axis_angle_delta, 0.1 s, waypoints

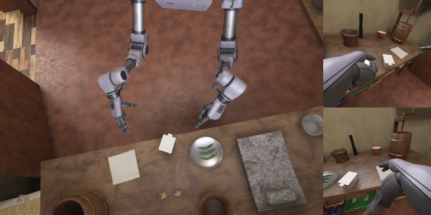R 643 -164 880, 7 61 -79, 99 -10 1, 96, tips 14 -20 120, 28 124 115, 5 123 122, -11 40 67, -27 37 61. L 560 160 882, -6 -71 -70, -99 -7 16, 0, tips 26 -79 96, 28 -123 115, 5 -35 73, -11 -33 67, -26 -31 62. Camera 919 181 1966, -30 -18 -94, -20 97 -12

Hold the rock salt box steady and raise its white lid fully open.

right position: 5.3 7.2 -4.5; rotation: 0.98 -0.10 -0.15 13.2; thumb: 0.0 0.0 0.0; index: 0.0 0.0 0.0; middle: 0.0 0.0 0.0; ring: 0.0 0.0 0.0; little: 0.0 0.1 0.0
left position: -0.6 -7.5 -3.7; rotation: -0.97 0.15 0.17 16.1; thumb: 0.0 0.1 0.0; index: 0.1 -0.3 -0.2; middle: 0.0 0.0 -0.1; ring: 0.0 0.0 0.0; little: 0.0 0.0 0.0
